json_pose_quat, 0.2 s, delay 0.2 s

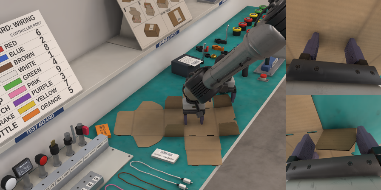R 320 -249 854, 6 2 -100, -93 -36 -6, 94. L 400 -89 815, 0 0 -100, 94 35 0, 59. Base. Camera -33 1323 1816, 37 -78 -51, -91 -40 -5
{"right": {"position": [0.320, -0.249, 0.854], "rotation": [0.026, -0.825, 0.565, -0.018], "gripper": 0.094}, "left": {"position": [0.400, -0.089, 0.815], "rotation": [0.001, 0.569, 0.822, 0.001], "gripper": 0.059}, "base": [0.000, 0.000, 0.000]}

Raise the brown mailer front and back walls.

{"right": {"position": [0.343, -0.241, 0.878], "rotation": [0.037, -0.824, 0.565, -0.025]}, "left": {"position": [0.396, -0.088, 0.806], "rotation": [-0.001, 0.569, 0.822, 0.001], "gripper": 0.060}, "base": [0.000, 0.000, 0.001]}
